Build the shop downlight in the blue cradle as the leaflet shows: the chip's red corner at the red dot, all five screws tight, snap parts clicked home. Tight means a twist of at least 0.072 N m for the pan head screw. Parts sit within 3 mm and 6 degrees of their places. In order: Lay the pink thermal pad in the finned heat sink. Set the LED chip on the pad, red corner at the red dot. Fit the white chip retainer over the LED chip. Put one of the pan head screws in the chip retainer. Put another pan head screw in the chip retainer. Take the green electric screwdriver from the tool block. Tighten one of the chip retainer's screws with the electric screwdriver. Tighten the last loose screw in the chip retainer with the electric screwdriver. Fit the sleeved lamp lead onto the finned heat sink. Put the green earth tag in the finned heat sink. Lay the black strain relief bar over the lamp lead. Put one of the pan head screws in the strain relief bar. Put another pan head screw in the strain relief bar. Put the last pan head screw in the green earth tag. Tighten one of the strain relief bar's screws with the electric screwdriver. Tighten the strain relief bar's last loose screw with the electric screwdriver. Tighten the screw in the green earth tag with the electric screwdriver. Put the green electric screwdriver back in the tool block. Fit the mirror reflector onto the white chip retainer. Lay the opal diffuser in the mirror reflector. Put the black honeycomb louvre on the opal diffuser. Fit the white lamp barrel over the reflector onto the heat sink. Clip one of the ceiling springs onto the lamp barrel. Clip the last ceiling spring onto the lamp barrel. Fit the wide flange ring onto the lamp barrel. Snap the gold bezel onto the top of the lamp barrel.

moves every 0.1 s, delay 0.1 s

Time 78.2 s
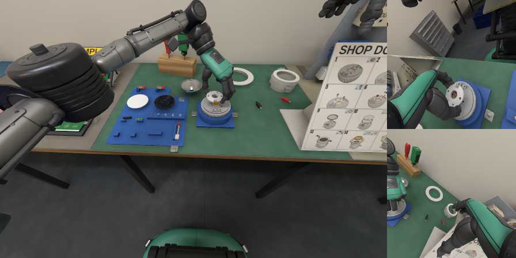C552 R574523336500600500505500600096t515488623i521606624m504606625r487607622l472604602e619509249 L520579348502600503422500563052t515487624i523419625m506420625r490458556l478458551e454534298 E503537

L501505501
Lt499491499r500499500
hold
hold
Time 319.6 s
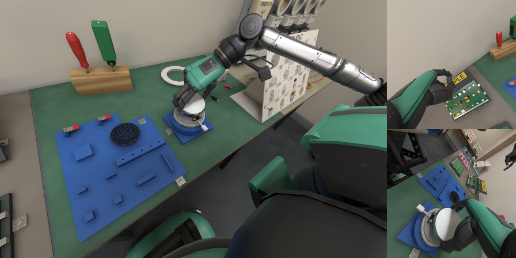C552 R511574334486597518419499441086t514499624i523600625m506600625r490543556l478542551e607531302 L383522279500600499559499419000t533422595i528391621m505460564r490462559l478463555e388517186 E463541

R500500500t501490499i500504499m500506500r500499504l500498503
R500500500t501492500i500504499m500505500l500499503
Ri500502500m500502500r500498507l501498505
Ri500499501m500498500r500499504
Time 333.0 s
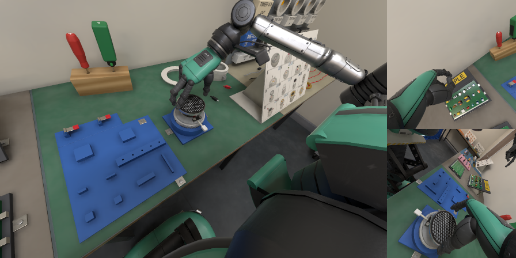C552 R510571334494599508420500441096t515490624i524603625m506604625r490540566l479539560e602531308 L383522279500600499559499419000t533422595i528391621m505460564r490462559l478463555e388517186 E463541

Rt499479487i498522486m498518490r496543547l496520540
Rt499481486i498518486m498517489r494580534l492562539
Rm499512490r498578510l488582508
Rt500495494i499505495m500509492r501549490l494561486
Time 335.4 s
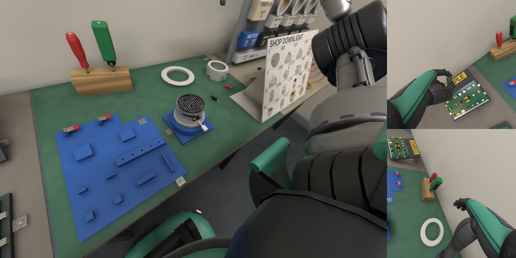C552 R508518389497600508406495534096t515479618i521615619m504615620r487616616l472613596e574515324 L383522279500600499559499419000t533422595i528391621m505460564r490462559l478463555e388517186 E463541

R504487532501521501500
R506493530501521501500e488489501
R508499527501521501500e494493500
R510505524501520501500e499497499
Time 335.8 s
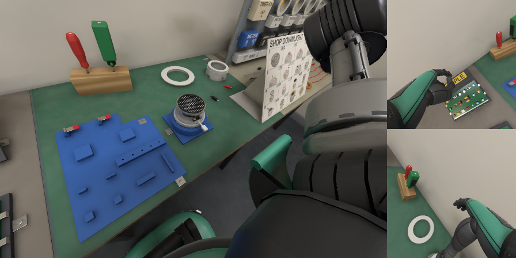C552 R509514400498600508417494556096t515478618i521615619m504615620r487616616l472613596e569511325 L383522279500600499559499419000t533422595i528391621m505460564r490462559l478463555e388517186 E463541

R512512522501520501500
R515518521501521501500
R516522518501521501500
R518528514501520501500
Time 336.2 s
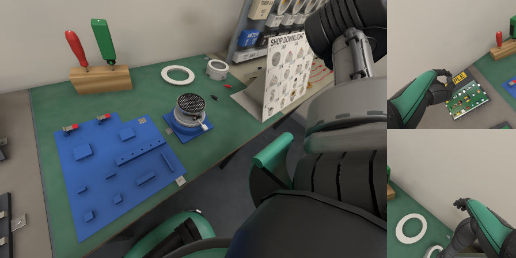C552 R514517409499600509437492577096t515478618i521615619m504615620r487616616l472613596e570511324 L383521279500600499559499419000t533422595i528391621m505460564r490462559l478463555e388516186 E463541

R519534512502520501500
R520538511502520501500
R520541510501520500500
R521541509501520501500
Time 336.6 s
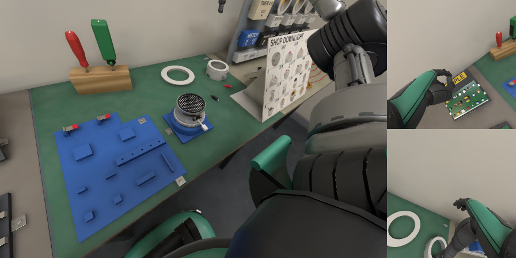C552 R523533415500599511465489593096t515478618i521615619m504615620r487616616l472613596e579519323 L383521279500600499559499419000t533422595i528391621m505460564r490462559l478463555e388517186 E463541

R521541509501520501500
R521541509501520501500e510510496
R520541509501520501500e506507498
R521541509501521501500
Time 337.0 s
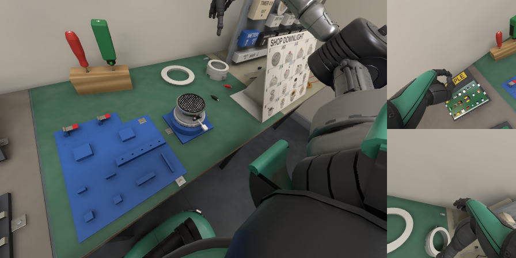C552 R531550419502599512492488599096t515478618i521615619m504615620r487616616l472613596e583524322 L383522279500600499559499419000t533422595i528391621m505460564r490462559l478463555e388517186 E463541

R521543509501521501500
R521542510501520501500
R521542510501520501500
R520542509501520501500
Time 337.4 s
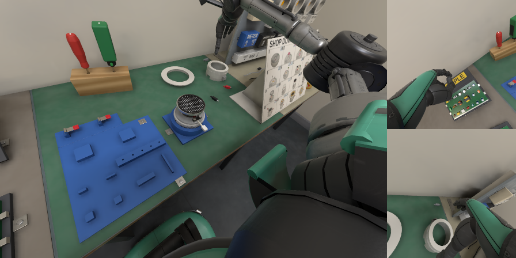C552 R538565422504599513517487598096t515478618i521615619m504615620r487616616l472613596e582527323 L383522279500600499559499419000t533422595i528391621m505460564r490462559l478463555e388517186 E463541

R516539507501516500500
R510533505501510500500
R505523502
R501511500
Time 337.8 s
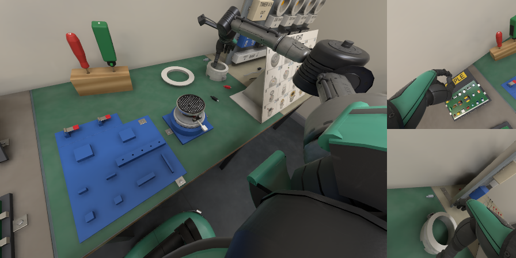C552 R545581425506599513539486591096t515478618i521615619m504615620r487616616l472613596e579531324 L383522279500600499559499419000t533422595i528391621m505460564r490462559l478463555e388517186 E463541

R500502499500500500500
hold
hold
hold
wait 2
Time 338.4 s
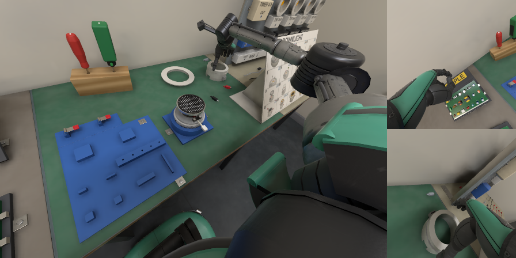C552 R545584425506599513539486591096t515478618i521615619m504615620r487616616l472613596e579532324 L383522279500600499559499419000t533422595i528391621m505460564r490462559l478463555e388517186 E463541

R501505500
R501511499e500499500
R501515499
R500514500
R500514500
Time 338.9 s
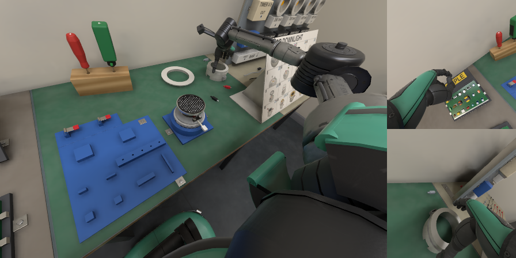C552 R545588425506599513539486591096t515478618i521615619m504615620r487616616l472613596e579532325 L383522279500600499559499419000t533422595i528391621m505460564r490462559l478463555e388517186 E463541

R500512500
R500507500
R500504499
hold
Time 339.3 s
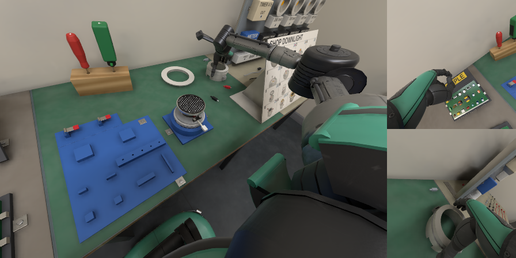C552 R545592425506599513539486591096t515478618i521615619m504615620r487616616l472613596e578533325 L383522279500600499559499419000t533422595i528391621m505460564r490462559l478463555e388517186 E463541

hold
R501500500
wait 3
Rt500505503i500494504m500495503r500495503l500495503
hold
Ri500493503m500495503r500495503l500496503
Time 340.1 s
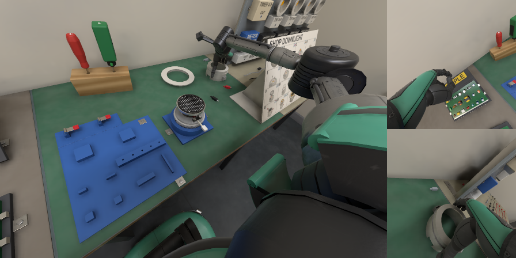C552 R545593425506599513539486591096t515480619i521613621m504613622r488613618l472610598e578534325 L383522279500600499559499419000t533422595i528391621m505460564r490462559l478463555e388517186 E463541

Rt500503501i500494502m499500500r500495503l500496503
Rt500505501i500493502m500500499r500493502l500495504
Rt500510503i500493503m500498500
Rt500511503i500492503
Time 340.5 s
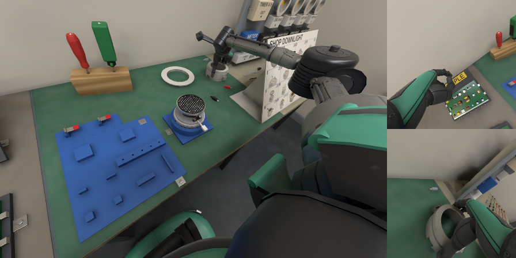C552 R545593425506599513539486591096t515483620i521610622m504611623r488607621l472605602e578534325 L383522279500600499559499419000t533422595i528391621m505460564r490462559l478463555e388517186 E463541

Rr500498501
Ri499490503m500498500r500497501
Ri499489504
Rr500498501
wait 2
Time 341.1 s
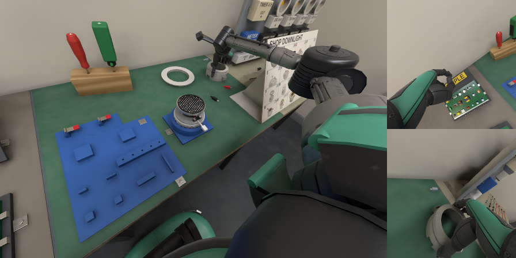C552 R545593425506599513539486591096t515486622i521611622m504609623r487605622l472603603e578534325 L383522279500600499559499419000t533422595i528391621m505460564r490462559l478463555e388517186 E463541

Rt499507502i499490504m500498501r501499500
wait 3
R500495500
R500486500
R500471500
R499457498
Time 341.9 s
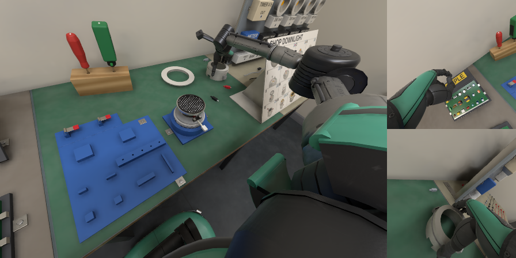C552 R545591425507599513539486591096t515486622i522609623m504609623r488605622l472603603e579533324 L383522279500600499559499419000t533422595i528391621m505460564r490462559l478463555e388517186 E463541

R496450488500495500500t499507501r500497501
R491454477500489500500
R489467467500484500500
R486480461500481500500
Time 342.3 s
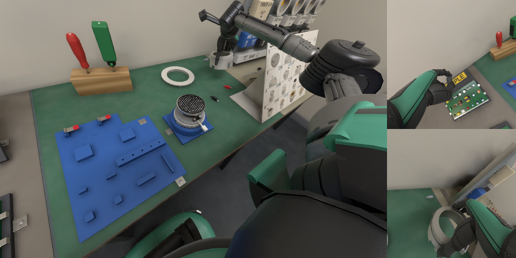C552 R543571419505599514531485594096t515487622i522608623m504610623r487606622l472603603e587529320 L383522279500600499559499419000t533422595i528391621m505460564r490462559l478463555e388517186 E463541

R485488459500480500500
R484491458499479500500
R484491458499479501500
R484492458499479501500t498505501i498494502m501497501r502497501
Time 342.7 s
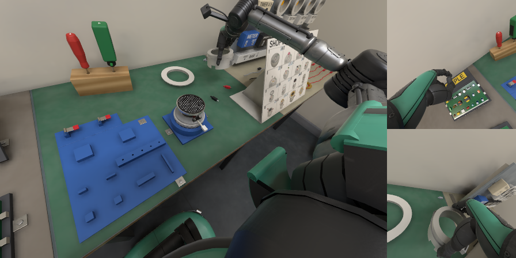C552 R538567405502599515507485599096t515487622i522608623m504610623r487605622l472603603e596530313 L383522279500600499559499419000t533422595i528391621m505460564r490462559l478463555e388517186 E463541

R484492458499479501500
R484493458499479500500
R484494458500480500500
R484494459500480500500e514506483
